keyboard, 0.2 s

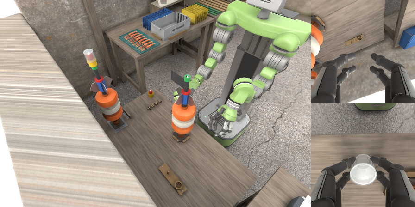R 118 1208 852, 0 100 0, 62 0 -78, 32, tips 19 -24 146, 18 25 146, -18 24 146, -18 -24 146. L 264 805 467, -40 83 -39, 32 -28 -91, 35, tips 18 26 147, 18 -25 147, -18 -25 146, -18 25 146. Base. Camera 1235, -4 77 64, 100 6 0

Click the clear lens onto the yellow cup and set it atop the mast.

R> a13 r21 w13 x15 middle 0 -1 -1 ring 0 1 -1 L> x1
